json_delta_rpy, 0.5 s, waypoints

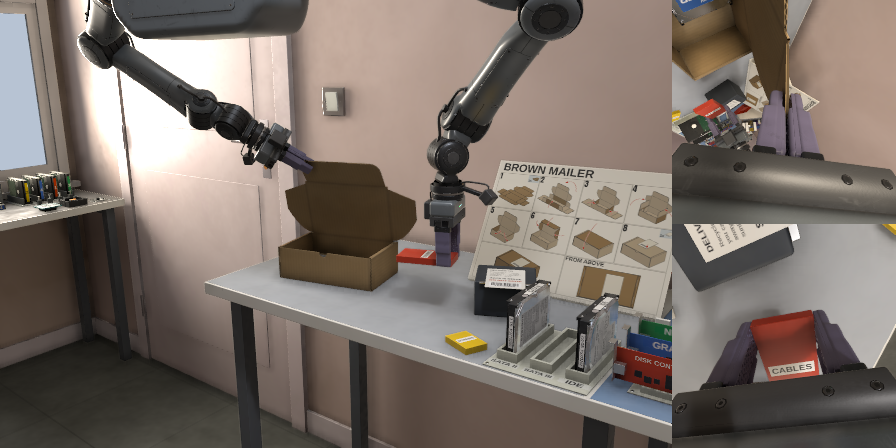R 293 -323 915, 1 -1 -100, -100 -7 -1, 57. L 397 75 1066, 46 -70 -54, 76 0 65, 7. Base. Camera -906 -747 1307, 84 48 -25, 49 -87 -3

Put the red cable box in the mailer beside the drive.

{"right": {"position": {"x": 3.1, "y": 88.3, "z": 2.4}, "rotation": {"roll": -0.3, "pitch": -0.5, "yaw": -33.2}, "grip": 0.59}, "left": {"position": {"x": -14.5, "y": -1.1, "z": -28.4}, "rotation": {"roll": -0.5, "pitch": -34.0, "yaw": 0.4}}, "base": {"forward": -0.1, "left": 0.0, "turn_left": 0.0}}
